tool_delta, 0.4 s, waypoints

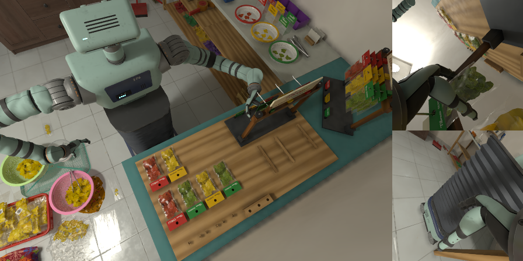R -595 1053 344, 0 100 -1, 49 1 87, 81, tips 13 -10 103, 18 89 104, 3 90 105. L 326 775 430, 52 4 -85, 86 -1 52, 81, tips 13 10 104, 18 -87 105, 3 -82 106. Base. Camera 1749, 4 91 41, 100 -4 0

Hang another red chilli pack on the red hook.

R500500500 L502502408t500503498i500495498m500491498 B500500500
